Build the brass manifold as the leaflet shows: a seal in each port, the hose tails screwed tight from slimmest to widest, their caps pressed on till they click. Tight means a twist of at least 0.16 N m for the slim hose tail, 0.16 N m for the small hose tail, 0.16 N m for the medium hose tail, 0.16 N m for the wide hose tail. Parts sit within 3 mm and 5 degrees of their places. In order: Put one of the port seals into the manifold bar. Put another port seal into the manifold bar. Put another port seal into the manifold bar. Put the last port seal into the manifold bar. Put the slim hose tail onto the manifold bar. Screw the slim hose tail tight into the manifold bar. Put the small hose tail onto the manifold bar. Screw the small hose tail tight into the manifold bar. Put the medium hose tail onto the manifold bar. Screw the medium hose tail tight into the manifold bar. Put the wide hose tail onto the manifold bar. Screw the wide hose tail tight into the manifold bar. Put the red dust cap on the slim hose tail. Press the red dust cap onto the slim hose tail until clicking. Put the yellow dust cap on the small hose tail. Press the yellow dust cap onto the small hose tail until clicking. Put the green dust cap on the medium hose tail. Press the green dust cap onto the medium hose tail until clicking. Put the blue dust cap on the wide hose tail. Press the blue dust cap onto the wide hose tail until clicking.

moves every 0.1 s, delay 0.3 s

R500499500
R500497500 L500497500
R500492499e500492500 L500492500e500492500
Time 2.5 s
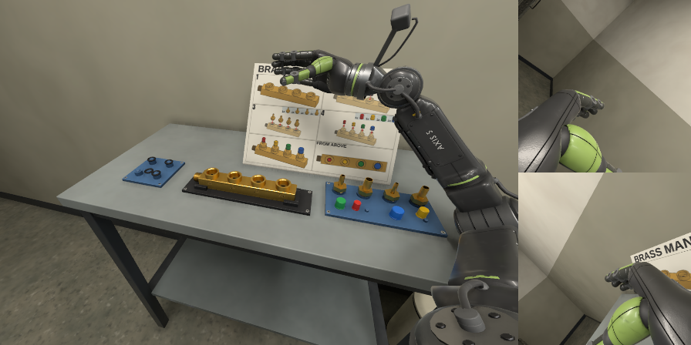C536 R513521370401510495493482598096t515488623i521606624m504606625r487607622l472604602e603573309 L386518277517499599598511483096t515512623i521394624m504394625r487393622l472396602e377589198 E472535

R500484499e501484499 L499485499e501486500
R500477500e500479500 L500478499e500479500
R500473500e498477503 L500473499e498473500
R499475500e499477502 L500474500e498473500
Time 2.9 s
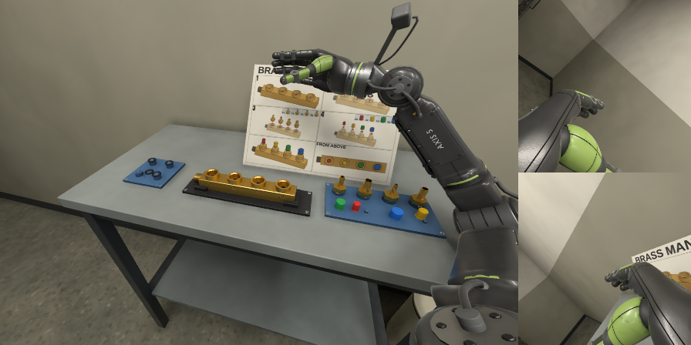C536 R514520370401510495493482598096t515488623i521606624m504606625r487607622l472604602e603573310 L386518277517499599598511483096t515512623i521394624m504394625r487393622l472396602e377589198 E472535

R499477500e500478501 L500477500e499477500
R500478499e500480500 L500479499e500480500
R500479499e500480499 L500479499e501481500
R500478499e500479500 L500478499e500479500
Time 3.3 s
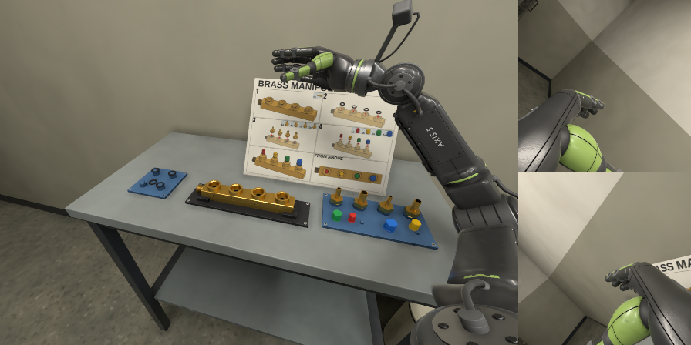C536 R513519370401510495493483598096t515488623i521606624m504606625r487607622l472604602e603572310 L386517277517499599598511483096t515512623i521394624m504394625r487393622l472396602e376587198 E472535

R500478499e500479500 L500478499e500479500
R500479499e500479500 L500479499e500480500
R500481499e501480499 L500481499e501482500
R500485499e502482497 L500485499e503487500
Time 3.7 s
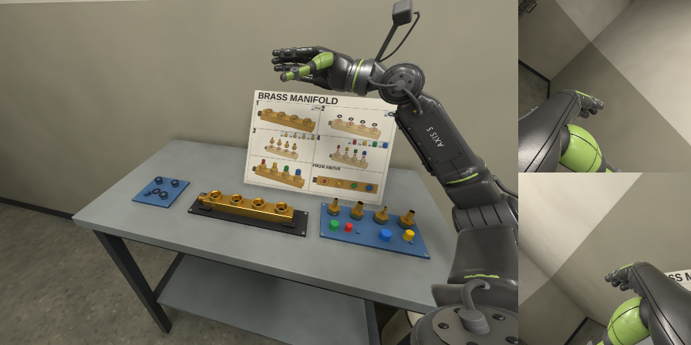C536 R513519370401510495493483598096t515488623i521606624m504606625r487607622l472604602e603572310 L386517277517499599598511483096t515512623i521394624m504394625r487393622l472396602e376587198 E472535

R500492499e502489497 L500492500e503495500
hold
L500500499
hold
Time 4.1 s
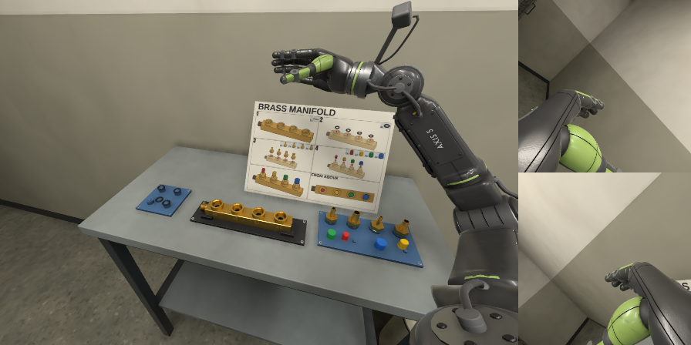C536 R513521370401510495494482598096t515488623i521606624m504606625r487607622l472604602e603573309 L386519277517499599598511483096t515512623i521394624m504394625r487393622l472396602e377589198 E472535

hold
hold
B501502495
B505507486
B509514474
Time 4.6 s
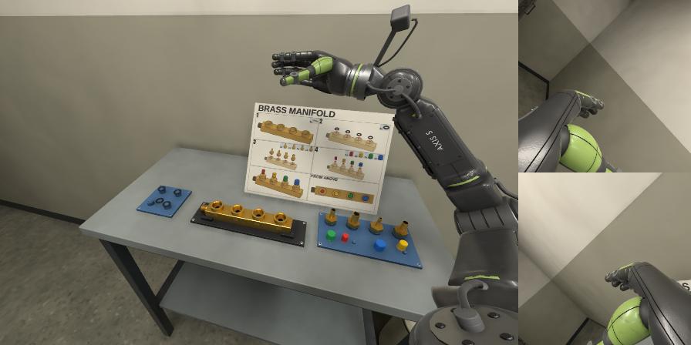C536 R513521370401510495493482598096t515488623i521606624m504606625r487607622l472604602e603573309 L386519277517499599598511483096t515512623i521394624m504394625r487393622l472396602e377589198 E472535

B513519463
B517524452
B520529442
B522533435
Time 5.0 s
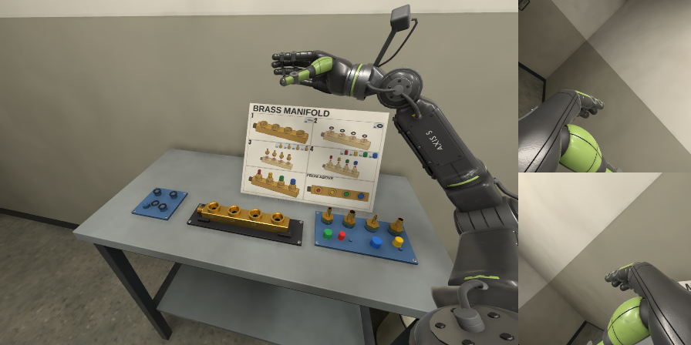C536 R513521370401510495494482598096t515488623i521606624m504606625r487607622l472604602e602573308 L386518277517499599598511483096t515512623i521394624m504394625r487393622l472396602e374589200 E472535

B525535429
B527537424
B528538422
B528539422
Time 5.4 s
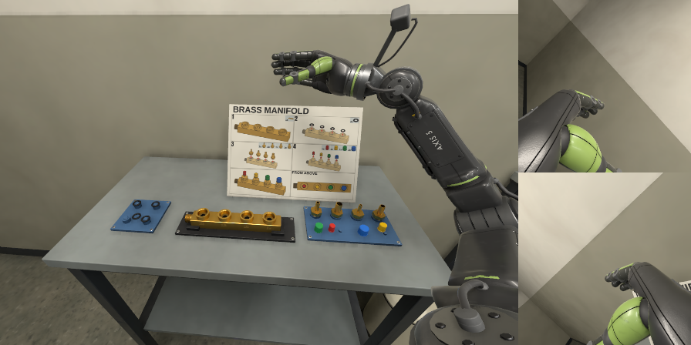C536 R513521370401510495493482598096t515488623i521606624m504606625r487607622l472604602e603573307 L386519277517499599598511483096t515512623i521394624m504394625r487393622l472396602e374589202 E472535

B527538424
B526536426
R501499500 B524533432
B522531438
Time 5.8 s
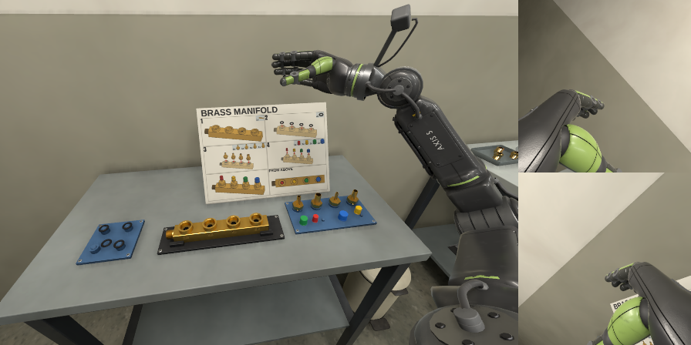C536 R513521370401510495494482598096t515488623i521606624m504606625r487607622l472604602e603573307 L386519277517499599598511483096t515512623i521394624m504394625r487393622l472396602e374589202 E472535

B518526448
B515522457
B511517467
B507511478
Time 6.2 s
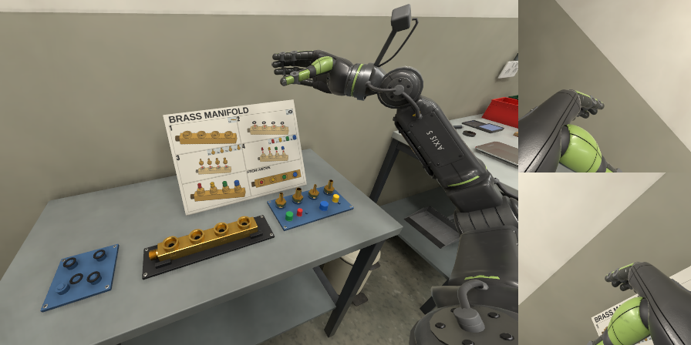C536 R514521370401510495494483598096t515488623i521606624m504606625r487607622l472604602e604573308 L386519277517499599598511483096t515512623i521394624m504394625r487393622l472396602e376589201 E472535

hold
hold
hold
hold
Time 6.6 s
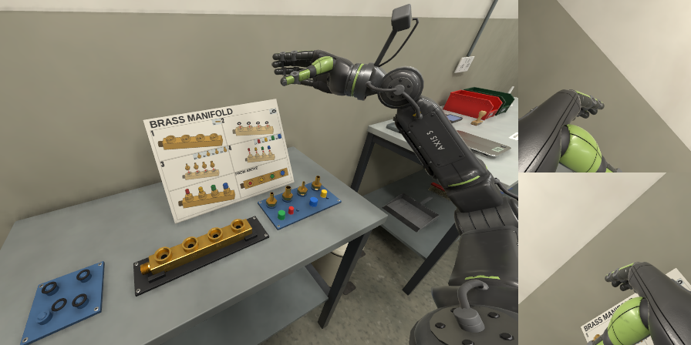C536 R514521370401511495494482598096t515488623i521606624m504606625r487607622l472604602e604573309 L386519277517499599598510483096t515512623i521394624m504394625r487393622l472396602e378589198 E472535

hold
hold
hold
hold
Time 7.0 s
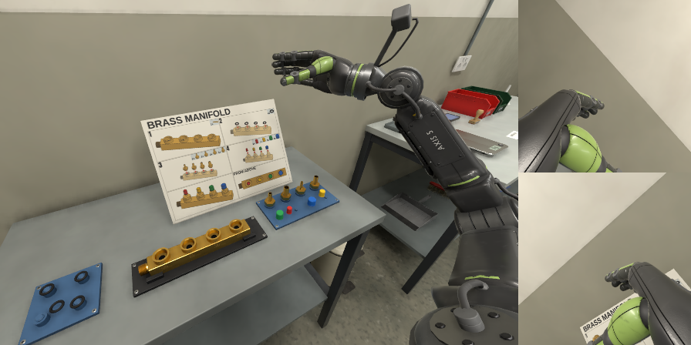C536 R513521370401510495494483598096t515488623i521606624m504606625r487607622l472604602e603573309 L386518277517499599598511483096t515512623i521394624m504394625r487393622l472396602e377589198 E472535

hold
E507504
E528516
E556532
E576543
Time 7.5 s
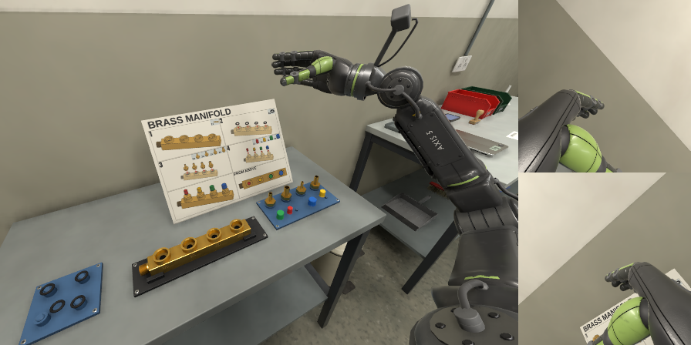C536 R514521370401510495494482598096t515488623i521606624m504606625r487607622l472604602e603573309 L386519277517499599598511483096t515512623i521394624m504394625r487393622l472396602e377589198 E472535

E575543
E553530
hold
hold
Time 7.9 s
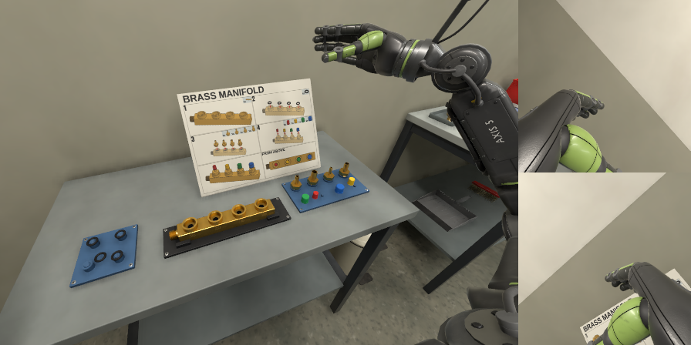C543 R546518365402510518516483597096t515488623i521606624m504606625r487607622l472604602e620570285 L401516303539499592592511461096t515512623i521394624m504394625r487393622l472396602e374586228 E485543

hold
hold
hold
hold
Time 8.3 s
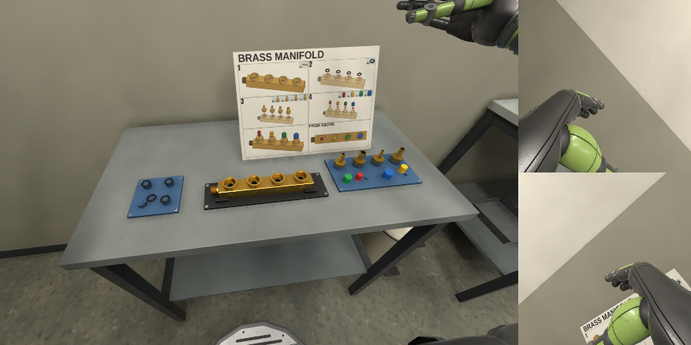C548 R564516358406510531529483594096t515488623i521606624m504606625r487607622l472604602e626568269 L412514317551499586585511449096t515512623i521394624m504394625r487393622l472396602e375584246 E493547

hold
Li499500500m500505500r500501500
Li497500500m500529496r500518501l500505503
Li496500500m501553477r501547490l503533506
Li495500500m502552460r502562461l507560489
Lm502531456r502544450l507557460
Lm501510472r501517458l502529455
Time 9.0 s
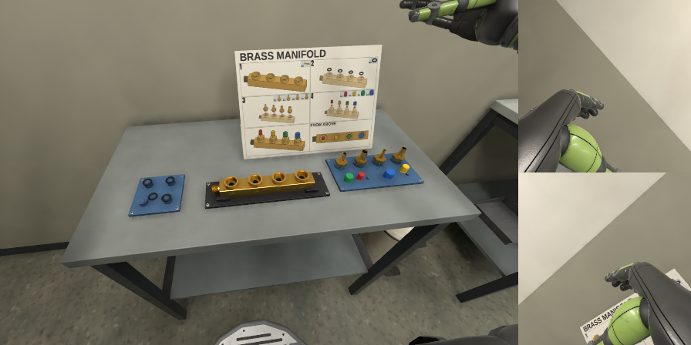C548 R565516358406510531529483594096t515488623i521606624m504606625r487607622l472604602e626568269 L412514317551499586585511449093t515512623i519394624m504413624r488405623l472399604e376584247 E493547

Lm500501489r501502480l500504471
Lm500501496l500499489
hold
Lr500500499l501500498
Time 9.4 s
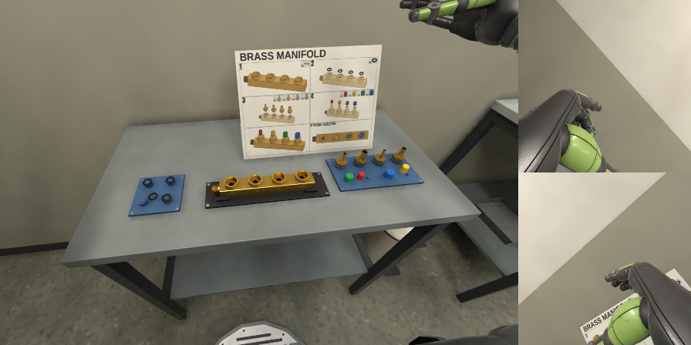C548 R565516358406510531529482594096t515488623i521606624m504606625r487607622l472604602e626568269 L412514317551499586585511449072t515512623i515395624m506456576r489459570l478462566e376584247 E493547

hold
Ri501500500r500487501l500497502
Ri502500500m501500500r500460494l502476507
Ri502500500m502500500r502439468l506444494
Rm502500500r503450451l507439465
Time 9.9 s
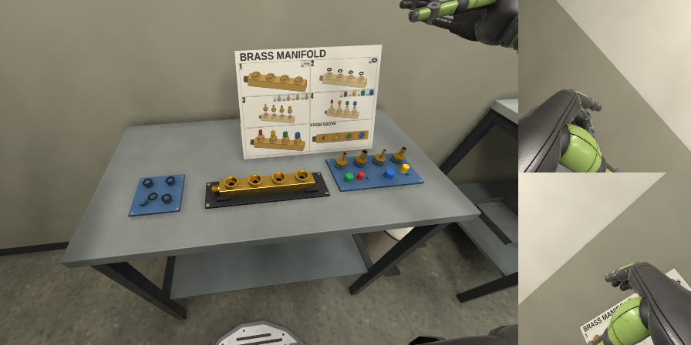C548 R565516358406510531529483594096t515488623i521606624m504606625r487606622l472604602e626568269 L412514317551499586585511449072t515512623i515395624m506457574r490460566l479461560e376584247 E493547

Rr502476457l504463454
Rr501495479l501491465
Rl500501488
Rr500500495l501501495
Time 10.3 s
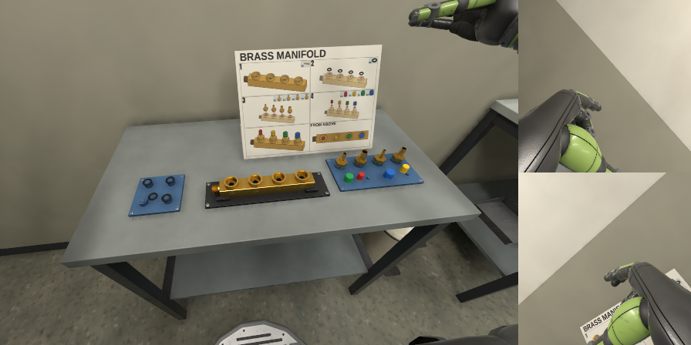C548 R565516358406510531529483594096t515488623i523606624m506606625r490541583l478540584e626568269 L412514317551499586585511449072t515512623i515395624m506457574r490460566l479461560e376584247 E493547

Rr500501495
Rr500500498
R498496497500499503500r500500498
R496492495499497507500r500500499e500500500
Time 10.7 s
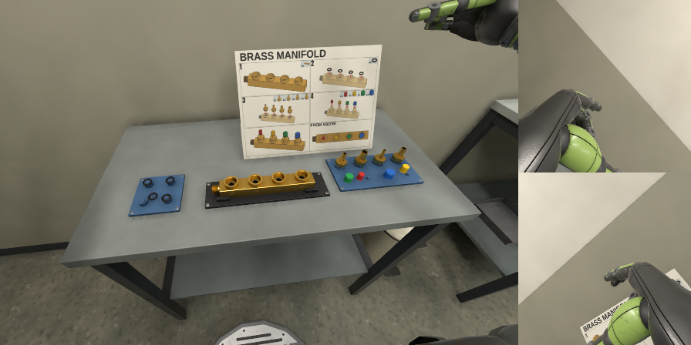C548 R565516358406510531529483594096t515488623i523606624m506606625r490540569l479539561e626568269 L412514317551499586585511449072t515512623i515395624m506457574r490460566l479461560e376584247 E493547

R495488493498495511500e500499500
R494483490497494515500e500499500
R493479487496492520500e501499498
R494475485494489524500e501499498
